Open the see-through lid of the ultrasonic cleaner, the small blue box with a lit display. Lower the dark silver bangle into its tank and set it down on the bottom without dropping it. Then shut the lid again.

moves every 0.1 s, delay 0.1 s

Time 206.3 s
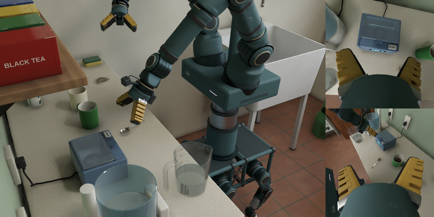C533 R451619578501549413400495496087e511551658 L466659482443577470453500588087e552563514

done
